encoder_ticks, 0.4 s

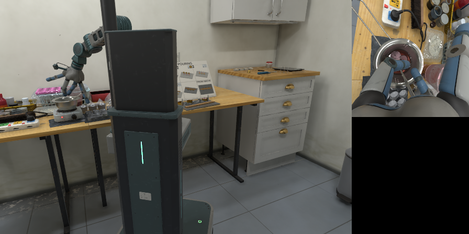R joints -85 19 4 113 -17 35 74, 172 598 146, -5 49 -87, 100 10 0, 10, tips 0 -15 158, 124 0 138, 0 14 157, -124 0 138. Torso joints 450. Base. Camera -870 -289 391, 92 24 -31, 24 -97 -2
1084,2259,2093,3336,1849,2448,2892,10,0,-15,158,124,0,138,0,14,157,-124,0,138,450,0,0,2048

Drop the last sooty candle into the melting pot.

1007,2305,1999,3337,1955,2522,3002,10,0,-14,158,124,0,138,0,14,157,-124,0,138,450,0,0,2048
